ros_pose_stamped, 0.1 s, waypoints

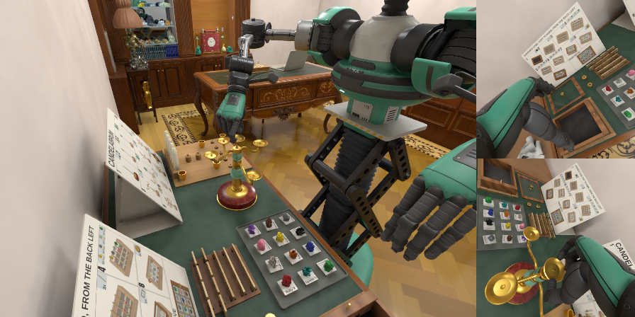R 470 -57 234, -1 0 -100, 65 76 -1, 25, tips 16 18 107, 16 72 108, 6 45 63, -10 42 56, -22 42 51. L 394 430 315, 0 1 -100, -100 0 0, 96, tips 15 12 123, 21 -106 124, 4 -106 125, -13 -107 122, -28 -104 102. Base. Camera 734 544 579, -34 -77 -53, -91 41 0
right_pose: {position: {x: 0.4699, y: -0.0574, z: 0.2343}, orientation: {x: -0.345, y: -0.939, z: 0.003, w: 0.004}}
right_gripper: {position: 0.0252}
right_thumb: {thumb_x: 0.0163, thumb_y: 0.0184, thumb_z: 0.1074}
right_index: {index_x: 0.0165, index_y: 0.0725, index_z: 0.1081}
right_middle: {middle_x: 0.0062, middle_y: 0.0448, middle_z: 0.0632}
right_ring: {ring_x: -0.0104, ring_y: 0.0422, ring_z: 0.0557}
right_little: {little_x: -0.0218, little_y: 0.0420, little_z: 0.0506}
left_pose: {position: {x: 0.3945, y: 0.4299, z: 0.3146}, orientation: {x: -0.706, y: 0.708, z: 0.003, w: 0.002}}
left_gripper: {position: 0.0960}
left_thumb: {thumb_x: 0.0151, thumb_y: 0.0120, thumb_z: 0.1231}
left_index: {index_x: 0.0211, index_y: -0.1057, index_z: 0.1242}
left_middle: {middle_x: 0.0040, middle_y: -0.1062, middle_z: 0.1253}
left_ring: {ring_x: -0.0125, ring_y: -0.1069, ring_z: 0.1215}
left_little: {little_x: -0.0281, little_y: -0.1044, little_z: 0.1022}
base: {forward: 0.0000, left: 0.0000, turn_left: 0.000}

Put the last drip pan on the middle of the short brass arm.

right_pose: {position: {x: 0.4714, y: -0.0578, z: 0.2159}, orientation: {x: -0.345, y: -0.939, z: 0.002, w: 0.003}}
right_gripper: {position: 0.0100}
right_thumb: {thumb_x: 0.0162, thumb_y: 0.0253, thumb_z: 0.1053}
right_index: {index_x: 0.0180, index_y: 0.0645, index_z: 0.1056}
right_ring: {ring_x: -0.0106, ring_y: 0.0424, ring_z: 0.0556}
right_little: {little_x: -0.0208, little_y: 0.0412, little_z: 0.0510}
left_pose: {position: {x: 0.3947, y: 0.4292, z: 0.3152}, orientation: {x: -0.707, y: 0.707, z: 0.000, w: 0.000}}
base: {forward: 0.0000, left: -0.0001, turn_left: 0.001}
